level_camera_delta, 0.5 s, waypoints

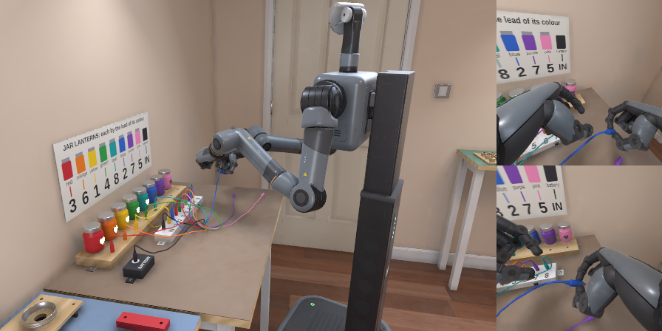R -100 507 1415, -26 81 -53, -77 16 62, 0, tips 16 35 107, 25 56 109, 6 45 63, -13 42 57. L -141 443 1345, 17 79 59, 95 2 -30, 9, tips 24 -26 124, 25 -67 124, 6 -35 75, -12 -33 68. Base. Camera 617, 0 31 95, 100 -1 0

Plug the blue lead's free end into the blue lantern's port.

R517502484481524501500t502508497i499493497m500500500r500499500 L544521524516523501499t500500500i500499500m500500500r500500500 B500500500
